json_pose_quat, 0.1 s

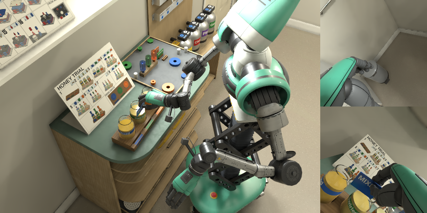R 477 29 995, 40 -30 -87, 81 -34 48, 0, tips 18 57 117, 21 69 127, 4 68 125, -9 33 68, -20 34 62. L 350 455 970, -1 1 -100, -82 -57 0, 96, tips 15 12 123, 21 -106 124, 4 -106 125, -12 -107 122, -28 -104 102. Base. Camera 448 1001 2083, -3 -67 -74, -100 5 -1
{"right": {"position": [0.477, 0.029, 0.995], "rotation": [0.241, 0.814, 0.521, 0.088], "gripper": 0.000, "thumb": [0.018, 0.057, 0.117], "index": [0.021, 0.069, 0.127], "middle": [0.004, 0.068, 0.125], "ring": [-0.009, 0.033, 0.068], "little": [-0.020, 0.034, 0.062]}, "left": {"position": [0.350, 0.455, 0.970], "rotation": [0.005, -0.886, 0.463, 0.006], "gripper": 0.096, "thumb": [0.015, 0.012, 0.123], "index": [0.021, -0.106, 0.124], "middle": [0.004, -0.106, 0.125], "ring": [-0.012, -0.107, 0.122], "little": [-0.028, -0.104, 0.102]}, "base": [0.000, 0.000, 0.000]}

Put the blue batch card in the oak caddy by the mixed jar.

{"right": {"position": [0.482, 0.071, 0.963], "rotation": [0.245, 0.810, 0.524, 0.090], "thumb": [0.018, 0.060, 0.115], "index": [0.021, 0.065, 0.126], "middle": [0.004, 0.067, 0.125], "ring": [-0.010, 0.033, 0.067], "little": [-0.019, 0.034, 0.062]}}
